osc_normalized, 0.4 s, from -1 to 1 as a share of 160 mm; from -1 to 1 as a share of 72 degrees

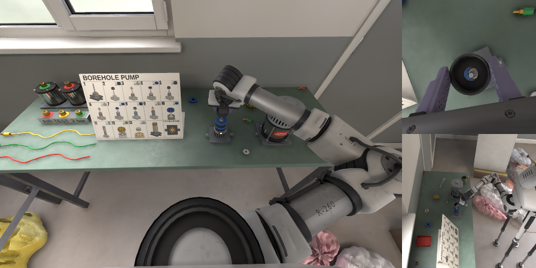R 726 -100 173, 49 -9 -87, -17 -99 0, 50. Base. Camera 246 -1 597, 63 -1 -77, -2 -100 0

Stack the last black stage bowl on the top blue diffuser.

[0.002, 0.001, -0.226, 0.000, 0.000, 0.000, 0.27, 0.000, 0.000, 0.000]
